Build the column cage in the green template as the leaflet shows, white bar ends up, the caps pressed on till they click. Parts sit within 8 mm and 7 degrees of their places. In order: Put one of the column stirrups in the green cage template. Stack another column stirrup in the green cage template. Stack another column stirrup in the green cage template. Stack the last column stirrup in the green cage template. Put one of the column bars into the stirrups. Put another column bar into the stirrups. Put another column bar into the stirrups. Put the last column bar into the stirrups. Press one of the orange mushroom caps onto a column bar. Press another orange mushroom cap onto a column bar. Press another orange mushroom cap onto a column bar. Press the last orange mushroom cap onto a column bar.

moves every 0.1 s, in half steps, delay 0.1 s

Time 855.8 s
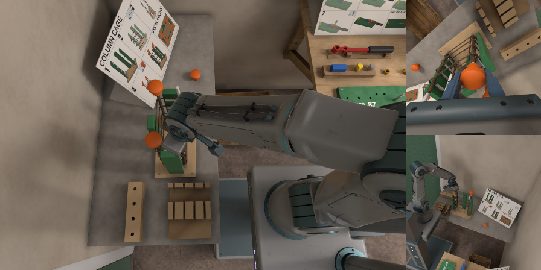C572 R487677305485598509451501413042e555564265

hold
R500502500
R500504500498500499520
hold
hold
hold
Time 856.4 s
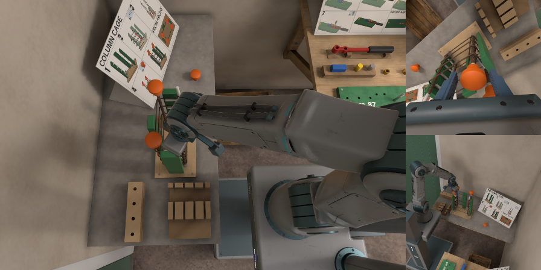C572 R487677305485598509451500413059e555565265

R500484500
R500458500
R501444522
R506448560501500498500
R508464594500502496500
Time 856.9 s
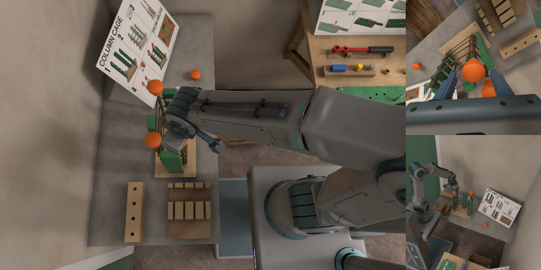C572 R487671306485599509451500413062e560564265

R511482612498500495500
R512492619497500497500
R513496622497500497500
R513498622
R513500622500500496500
